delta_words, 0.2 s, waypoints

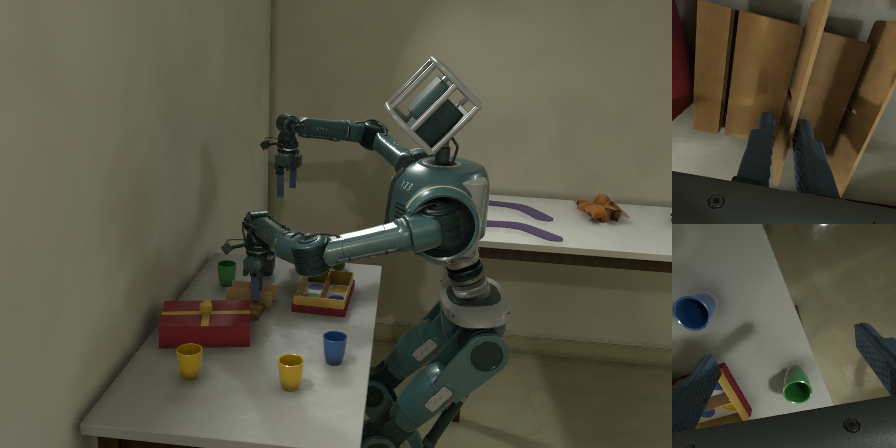R -131 589 2150, 1 100 0, 26 0 97, 110. L -183 787 1758, -1 100 0, 19 0 98, 17. Base. Camera 829, 1 31 95, 100 -5 0

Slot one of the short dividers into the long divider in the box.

R right 0 L right 0 close 17 B500500500
